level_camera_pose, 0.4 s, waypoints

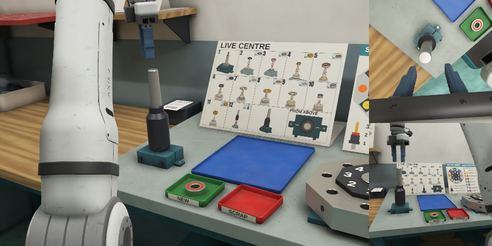R -100 148 982, 0 100 0, 27 0 -96, 48. Base. Camera 446, -2 32 95, 100 6 0
R475537495500600500527500404048 B500500500

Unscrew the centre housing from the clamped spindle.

B523500500
